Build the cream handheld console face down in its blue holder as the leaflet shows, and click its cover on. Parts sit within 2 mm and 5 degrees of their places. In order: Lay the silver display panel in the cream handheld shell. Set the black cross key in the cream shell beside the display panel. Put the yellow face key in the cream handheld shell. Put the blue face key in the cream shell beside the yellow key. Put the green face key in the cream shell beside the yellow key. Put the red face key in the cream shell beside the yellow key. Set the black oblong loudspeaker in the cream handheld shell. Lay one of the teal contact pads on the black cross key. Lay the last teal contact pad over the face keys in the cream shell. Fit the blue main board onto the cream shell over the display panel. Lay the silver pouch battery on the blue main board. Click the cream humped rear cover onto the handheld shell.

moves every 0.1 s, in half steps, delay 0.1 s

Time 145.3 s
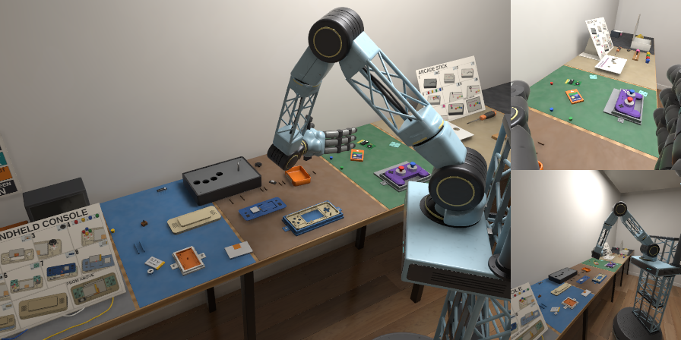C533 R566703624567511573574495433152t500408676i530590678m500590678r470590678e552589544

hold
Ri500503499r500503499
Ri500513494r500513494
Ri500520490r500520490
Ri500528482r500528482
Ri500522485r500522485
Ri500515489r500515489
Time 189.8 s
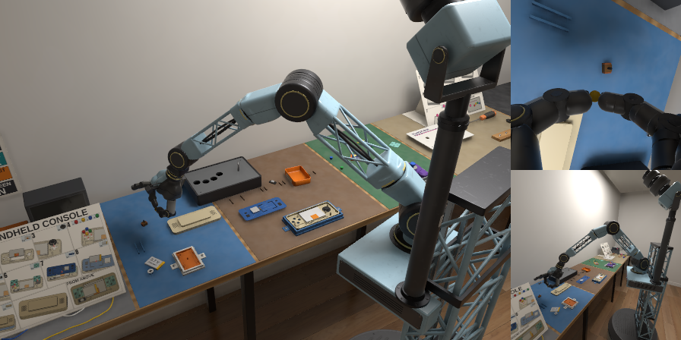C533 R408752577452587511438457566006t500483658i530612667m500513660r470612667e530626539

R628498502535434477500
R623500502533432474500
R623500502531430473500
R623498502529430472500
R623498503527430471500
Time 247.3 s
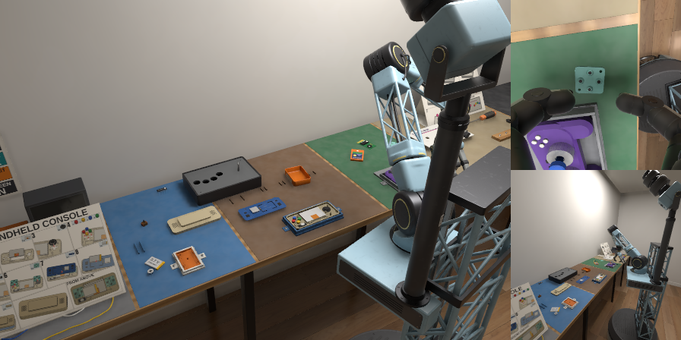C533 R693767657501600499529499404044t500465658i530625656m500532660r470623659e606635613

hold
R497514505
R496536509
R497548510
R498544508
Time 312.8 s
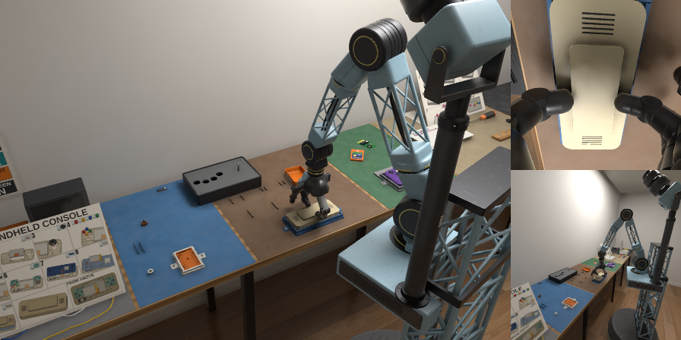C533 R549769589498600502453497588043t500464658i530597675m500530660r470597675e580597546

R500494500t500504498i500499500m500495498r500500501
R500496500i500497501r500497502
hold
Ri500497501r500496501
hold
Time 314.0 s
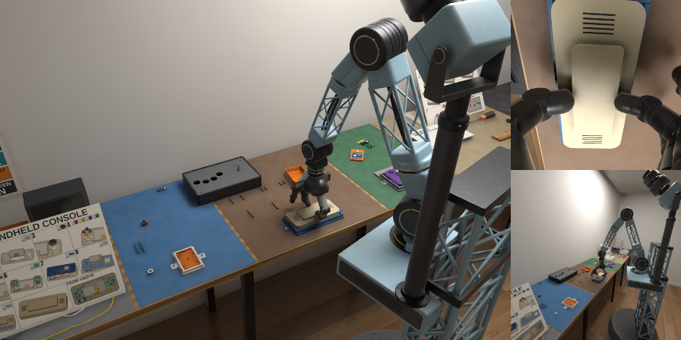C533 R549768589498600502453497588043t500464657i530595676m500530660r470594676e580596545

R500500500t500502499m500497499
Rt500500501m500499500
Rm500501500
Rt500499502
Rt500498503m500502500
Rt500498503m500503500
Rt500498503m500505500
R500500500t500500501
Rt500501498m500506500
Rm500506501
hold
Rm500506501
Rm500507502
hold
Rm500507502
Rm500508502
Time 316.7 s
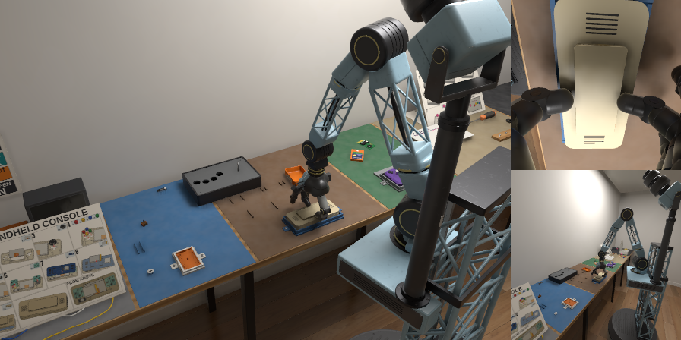C533 R549768589498600502453497588047t500463659i530595676m500534660r470594676e580596545

Rm500511503
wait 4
Rm500512503
hold
hold
Rm500512504
hold
hold
Rt500499501i500511494m500501503r500512494
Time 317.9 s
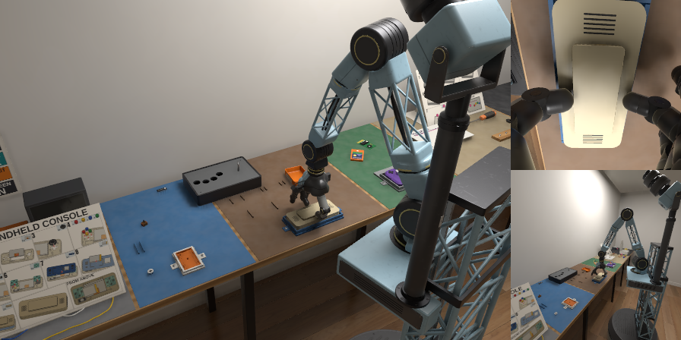C533 R548768589498600503453497588058t500463659i530595676m500544664r470594676e580596545

Ri500519490m500494501r500519489
R500498500i500519489m500493500r500519489
R500494500t500498501i500516489r500516489
R500486500i500507495m500497499r500512491
R500478500t500499501i500507495r500510492
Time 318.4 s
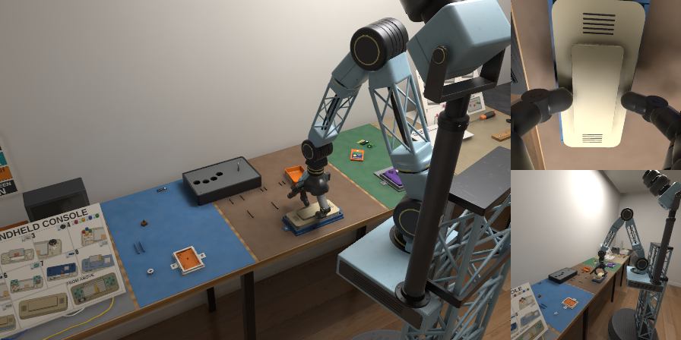C533 R549767589498600502453497588053t500462661i530614666m500538664r470617663e581596544

R500464500i500506495
R500444500i500505495r500504497
R500430500i500505496
R502424501
R500442500
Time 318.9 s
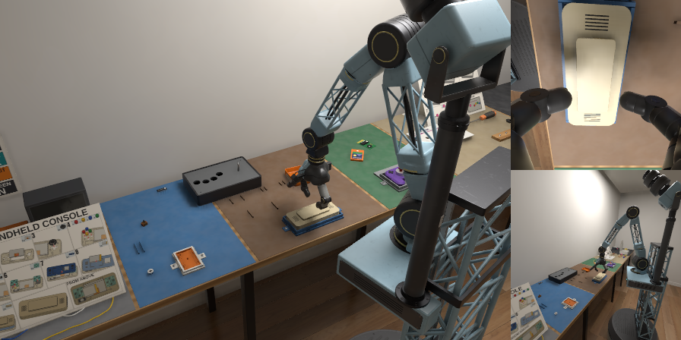C533 R549754589498600503453497588053t500461661i530619662m500537664r470625657e590592537

R500472500i500505496
Ri500504496
Ri500503497
hold
hold
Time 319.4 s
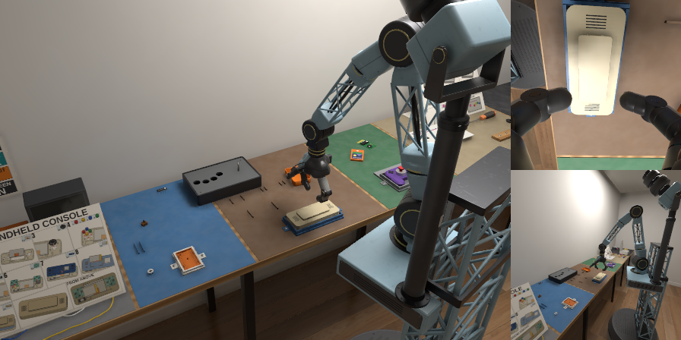C533 R549749589498600502453497588053t500461661i530624657m500537664r470624657e596590532

hold
hold
hold
hold
hold
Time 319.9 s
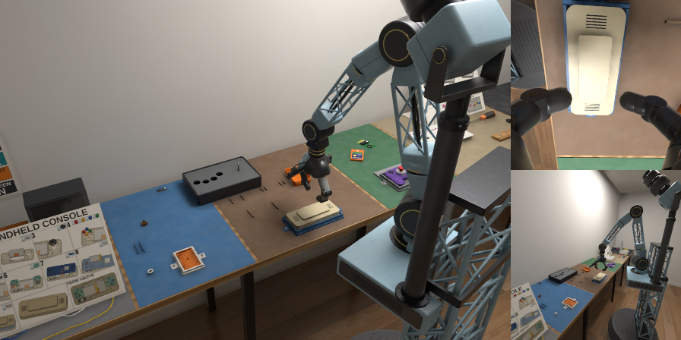C533 R549749589498600502453497588053t500461661i530625657m500537664r470624657e595590532

hold
hold
hold
hold
hold
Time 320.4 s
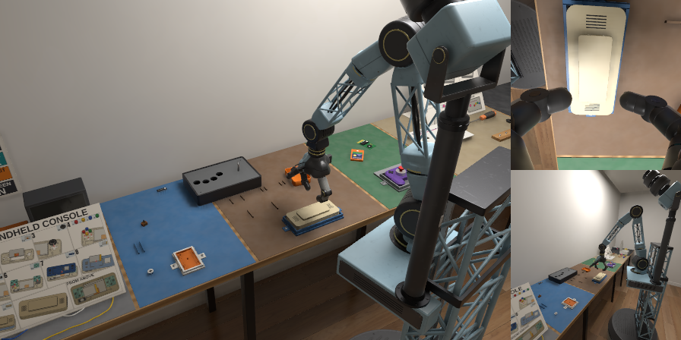C533 R549749589498600502453497588053t500461661i530625657m500537664r470624657e595590532

done
